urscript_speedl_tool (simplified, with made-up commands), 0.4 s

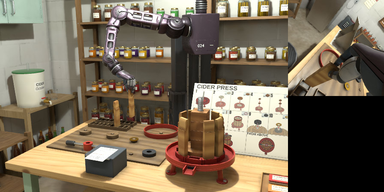R -78 326 1601, 11 99 -5, 91 -12 -39, 2, tips 13 29 104, 14 48 106, 6 38 52, -8 35 47, -18 35 43. Base. Camera 526, 0 22 98, 100 2 0

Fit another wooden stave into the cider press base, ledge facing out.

speedl(in_tool([0.001, -0.001, 0.000, 0.00, 0.00, 0.00]), a=5)
rq_move(255)
set_thumb([0.000, 0.000, 0.000])
set_index([0.000, 0.000, 0.000])
set_middle([0.000, 0.000, 0.000])
set_ring([0.000, 0.000, 0.000])
set_little([0.000, 0.000, 0.000])
set_base([0.118, 0.053, 0.165])
